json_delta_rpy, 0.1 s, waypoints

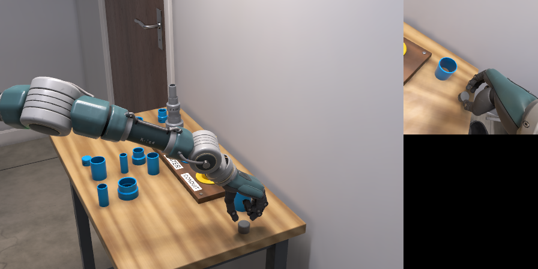R 552 -643 47, -1 0 -100, 94 -33 -1, 25, tips 15 26 124, 23 66 126, 6 66 125, -10 40 66, -21 40 59. Base. Camera -140 -1386 796, 54 70 -47, 79 -61 -1

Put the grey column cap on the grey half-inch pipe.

{"arm": {"position": {"x": -0.9, "y": -0.9, "z": -22.7}, "rotation": {"roll": 0.1, "pitch": -0.1, "yaw": 0.4}, "grip": 0.22, "thumb": {"thumb_x": 0.0, "thumb_y": 2.0, "thumb_z": 0.0}, "index": {"index_x": 0.5, "index_y": -3.6, "index_z": 0.0}, "middle": {"middle_x": 0.0, "middle_y": -2.8, "middle_z": 0.0}, "little": {"little_x": 0.2, "little_y": 0.0, "little_z": 0.1}}}
